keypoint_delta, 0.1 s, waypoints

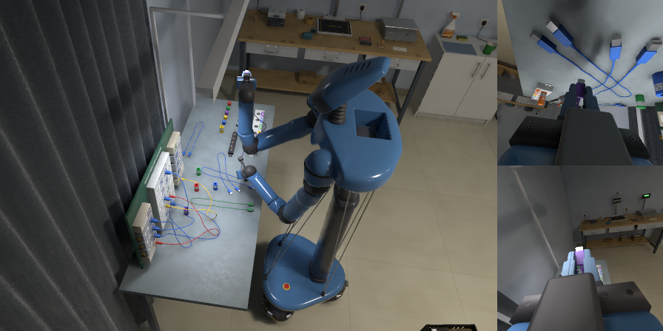R 37 1008 1653, 1 13 99, 100 -2 0, 17. L 36 1609 1516, -16 76 62, -96 3 -29, 17. Base. Camera 1686, 3 71 70, 100 -5 0

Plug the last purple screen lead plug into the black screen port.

R497532509522512499489511499 L482460461507490512476493503 B500501500
